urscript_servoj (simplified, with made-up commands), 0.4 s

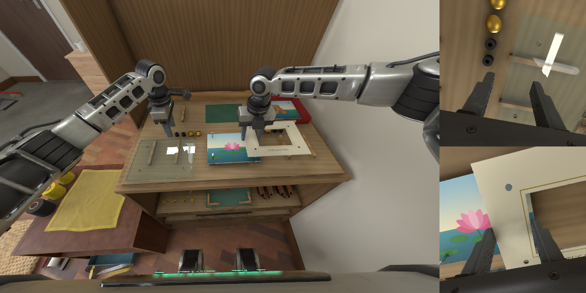R joints 90 29 -104 86 91 -76 55, 487 -124 874, 0 -1 -100, 4 -100 1, 47. L joints 60 26 -54 76 58 -103 -50, 529 179 878, 0 0 -100, -100 -4 0, 48. Torso joints 405. Base. Camera 116 -1 1273, 63 -1 -78, -2 -100 0
right: servoj([1.5658, 0.5000, -1.8162, 1.5046, 1.5829, -1.3308, 0.9645])
right: rq_move(145)
left: servoj([1.0539, 0.4554, -0.9398, 1.3257, 1.0198, -1.7924, -0.8746])
left: rq_move(143)
set_torso([0.405])
set_base([0.000, 0.000, 0.0000])

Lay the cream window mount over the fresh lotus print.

right: servoj([1.5325, 0.2009, -1.7862, 1.3201, 1.5902, -1.3506, 1.0813])
right: rq_move(153)
left: servoj([1.0496, 0.4558, -0.9409, 1.3243, 1.0177, -1.7863, -0.8760])
set_torso([0.408])
set_base([0.000, 0.000, -0.0004])
